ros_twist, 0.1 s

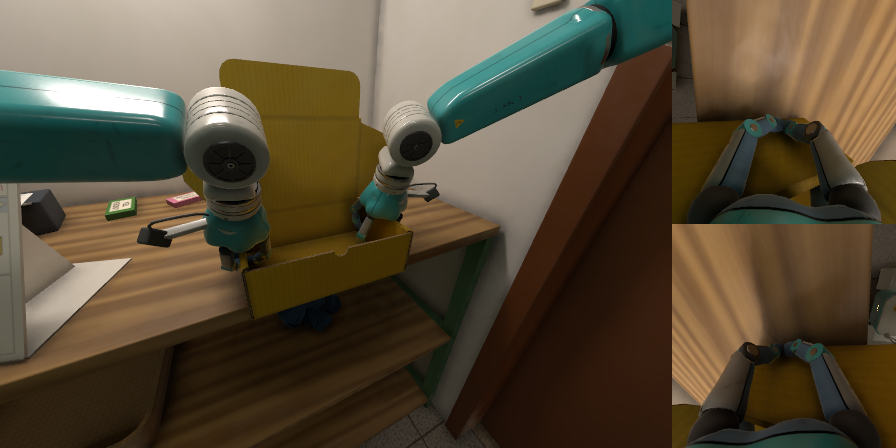R 533 -207 870, 36 4 -93, -58 79 -19, 24, tips 0 -7 122, 7 0 122, 0 31 121, -28 0 123. L 494 43 885, 43 15 -89, 31 90 30, 6, tips 0 5 123, 8 0 123, 0 -14 123, -24 0 125. Base. Head -16 28. Camera 162 -25 1103, 85 -24 -46, -27 -96 0

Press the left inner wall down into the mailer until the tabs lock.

right_twist: {linear: {x: 0.000, y: 0.000, z: 0.000}, angular: {x: 0.00, y: 0.00, z: 0.00}}
right_gripper: {position: 0.024}
right_thumb: {thumb_x: 0.000, thumb_y: 0.000, thumb_z: 0.000}
right_index: {index_x: 0.000, index_y: 0.000, index_z: 0.000}
right_middle: {middle_x: 0.000, middle_y: 0.000, middle_z: 0.000}
right_ring: {ring_x: 0.000, ring_y: 0.000, ring_z: 0.000}
left_twist: {linear: {x: 0.000, y: 0.000, z: 0.000}, angular: {x: 0.00, y: 0.00, z: 0.00}}
left_gripper: {position: 0.000}
left_thumb: {thumb_x: 0.000, thumb_y: 0.020, thumb_z: 0.020}
left_index: {index_x: 0.029, index_y: 0.010, index_z: 0.035}
left_middle: {middle_x: 0.000, middle_y: -0.030, middle_z: 0.040}
left_ring: {ring_x: -0.040, ring_y: 0.000, ring_z: 0.040}
cmd_vel: {linear: {x: 0.000, y: 0.000}, angular: {z: 0.00}}
head: {pan: 0.00, tilt: 0.00}
